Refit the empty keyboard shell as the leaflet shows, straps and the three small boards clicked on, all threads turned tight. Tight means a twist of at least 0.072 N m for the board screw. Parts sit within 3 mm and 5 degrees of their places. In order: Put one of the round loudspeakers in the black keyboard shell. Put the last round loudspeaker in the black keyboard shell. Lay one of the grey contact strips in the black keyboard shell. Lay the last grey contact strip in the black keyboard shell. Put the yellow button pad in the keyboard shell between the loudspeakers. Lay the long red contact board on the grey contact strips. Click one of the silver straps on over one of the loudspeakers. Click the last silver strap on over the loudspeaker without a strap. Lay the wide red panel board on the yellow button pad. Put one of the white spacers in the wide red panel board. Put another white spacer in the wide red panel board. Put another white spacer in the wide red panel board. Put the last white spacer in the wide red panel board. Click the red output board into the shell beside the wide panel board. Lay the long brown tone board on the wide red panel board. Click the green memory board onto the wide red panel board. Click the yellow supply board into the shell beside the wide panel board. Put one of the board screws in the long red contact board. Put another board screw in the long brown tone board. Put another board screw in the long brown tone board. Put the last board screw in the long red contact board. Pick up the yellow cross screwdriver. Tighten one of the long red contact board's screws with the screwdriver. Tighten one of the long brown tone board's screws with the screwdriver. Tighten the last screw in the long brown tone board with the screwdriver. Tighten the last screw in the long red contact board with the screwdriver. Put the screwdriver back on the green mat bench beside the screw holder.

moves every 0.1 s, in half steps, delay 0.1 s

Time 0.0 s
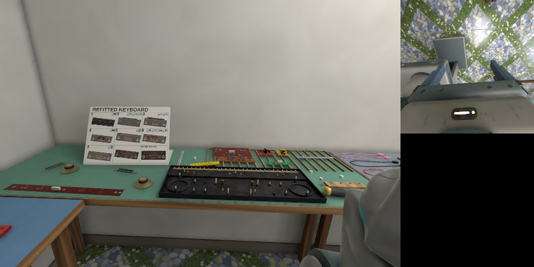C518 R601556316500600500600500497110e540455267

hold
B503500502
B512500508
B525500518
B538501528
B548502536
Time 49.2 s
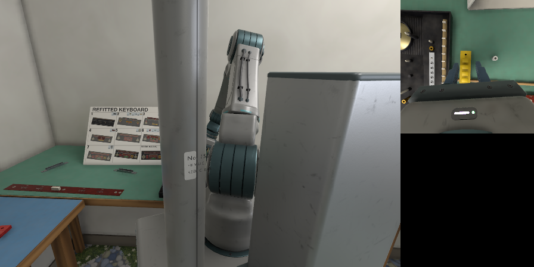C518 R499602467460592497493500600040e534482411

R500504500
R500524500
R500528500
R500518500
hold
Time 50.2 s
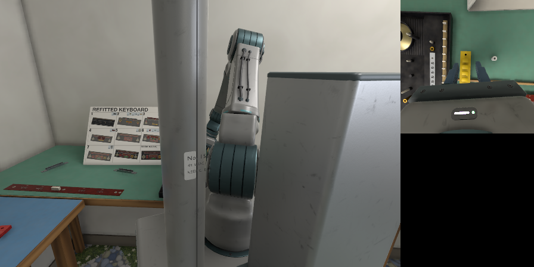C518 R499602467460592497493500600040e534482411

R499516502
R500528500
R500524500
R500510500
hold
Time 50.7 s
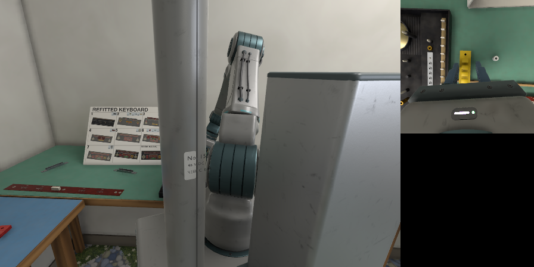C518 R499606467460591497493500600040e535484413

hold
R500484500
R500470500
R501474498
R501492498
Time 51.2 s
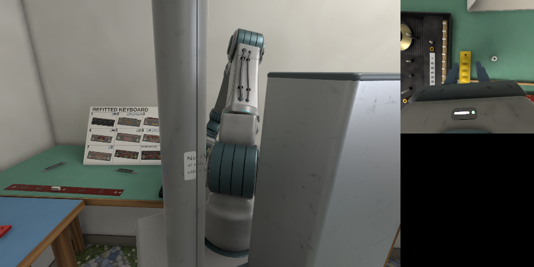C518 R499602467460592497493500600040e534482411

R500516500
R499528502
R500524500
R500510500
hold
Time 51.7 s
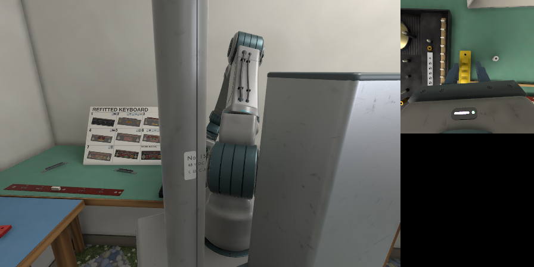C518 R499606467460591497493500600040e535484413

hold
hold
R500484500
R500470500
R500474500
R502492501
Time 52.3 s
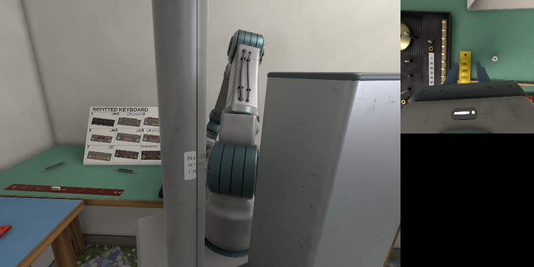C518 R499602467460592497493500600040e534482411

R502516501
R500530500
R498524499
R500510500
hold
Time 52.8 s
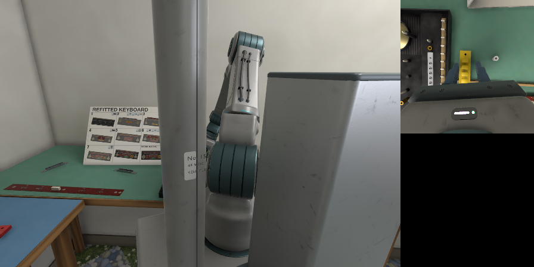C518 R499606467460591497493500600040e535484413

hold
hold
R500484500
R500470500
R500472500
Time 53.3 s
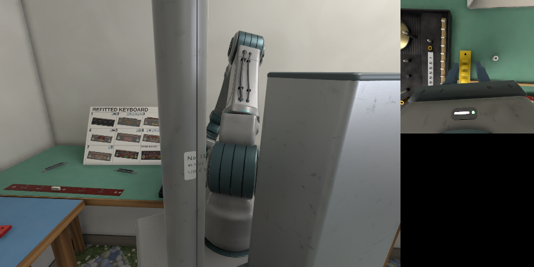C518 R499603467460591497493500600040e535483411

R500490500
R500516500
R500530500
R500526500499500502500
R500510500
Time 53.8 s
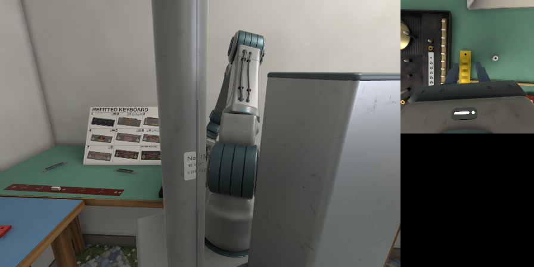C518 R499606467459591497493500600040e535484413

hold
hold
hold
R500484500
R500470500
R498472499
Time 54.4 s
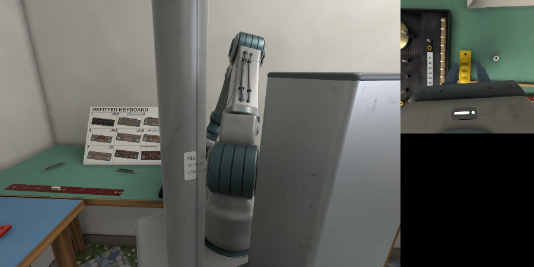C518 R499604467459591497493500600040e535483412

R498492499
R500516500
R500530500
R500524500
hold
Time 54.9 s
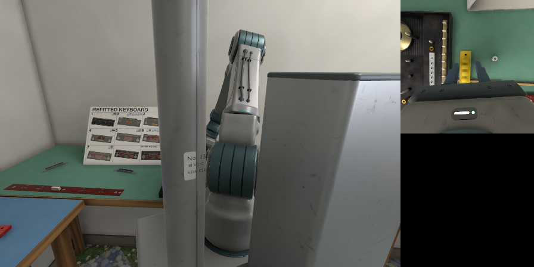C518 R499606467459591497493500600040e536484413

hold
hold
hold
R497504495499512487500
R496508491500520477500
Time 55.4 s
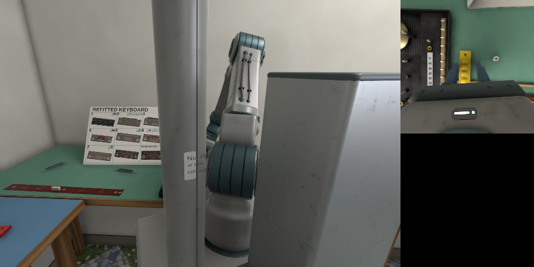C518 R499606467461592498496500600040e534484413

R493516490500518479500
R497522495499508487500
R502520499
hold
hold
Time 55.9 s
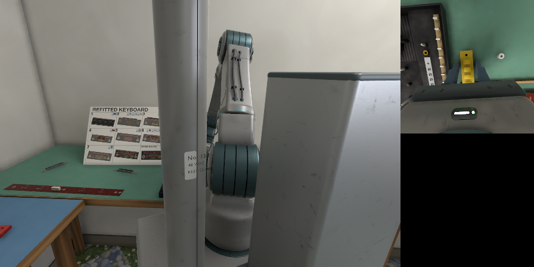C518 R498610465471596500503501600040e526483413

R500498500500502500460
hold
R500500500500500500500
hold
hold
hold
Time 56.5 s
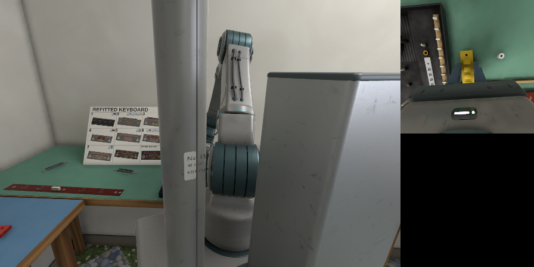C518 R498610465471596500504501600029e526483413

R500476500
R501450496
R516424471501500502500e500448442
R535420443501500504500
R554440412500500506500
R566470394500502508500
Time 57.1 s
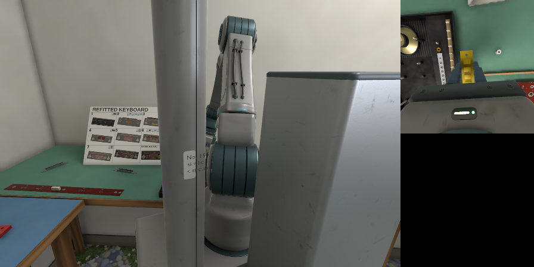C518 R502596458469595501504500600029e529471398

R571492381498502508500
R574500380498500508500
R572506379500500508500
R573512383500500508500
R568526393500500506500
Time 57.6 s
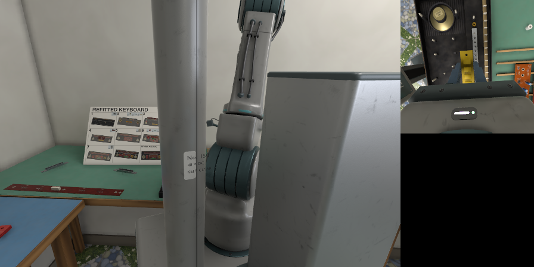C518 R520594429463593502505500600029e539463380

R558542406498500506500
R537556442
R518556474
R504538495
hold
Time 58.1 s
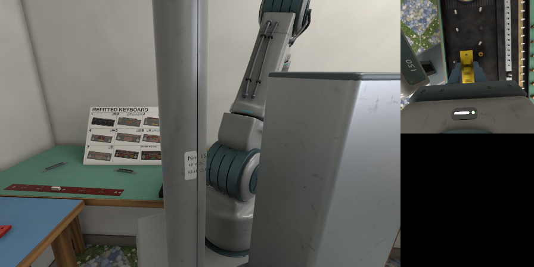C518 R530605412459591501505501600029e551468382

hold
hold
hold
R498510501
R495520503
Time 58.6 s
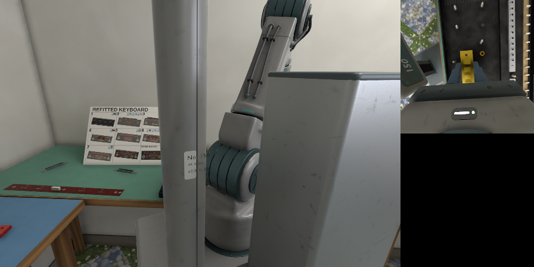C518 R530606412460592502505501600029e551468383

R495524503
R499520502
R500512500
hold
hold
